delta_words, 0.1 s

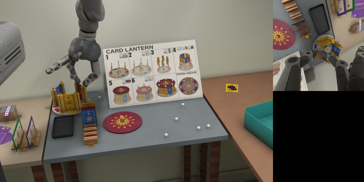R -240 540 1149, -25 97 8, -92 -26 28, 10, tips 0 -17 175, 30 123 158, 0 16 178, -30 120 161. Camera 688, -3 46 89, 100 6 0

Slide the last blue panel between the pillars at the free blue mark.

R right 13 down 5 near 47 tipnear 1 cw 22 tipright 2 open 1t500500500i500502498m500499500r500505496
